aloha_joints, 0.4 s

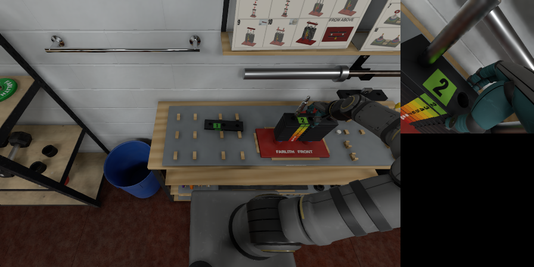R joints 91 39 57 105 -21 23 -30, 450 -287 210, -1 -5 -100, 100 -4 0, 48, tips 13 10 105, 18 70 105, 3 72 105. Torso joints 589. Base. Head 0 57. Camera 11 156 788, 54 0 -84, 0 -100 0
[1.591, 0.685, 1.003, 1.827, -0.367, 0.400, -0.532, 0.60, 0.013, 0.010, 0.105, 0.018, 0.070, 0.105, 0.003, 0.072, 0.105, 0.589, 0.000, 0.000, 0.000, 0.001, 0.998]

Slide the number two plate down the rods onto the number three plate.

[1.589, 0.684, 1.000, 1.825, -0.367, 0.400, -0.531, 0.55, 0.013, 0.010, 0.105, 0.018, 0.070, 0.106, 0.003, 0.072, 0.105, 0.589, 0.000, 0.000, 0.000, 0.001, 0.998]
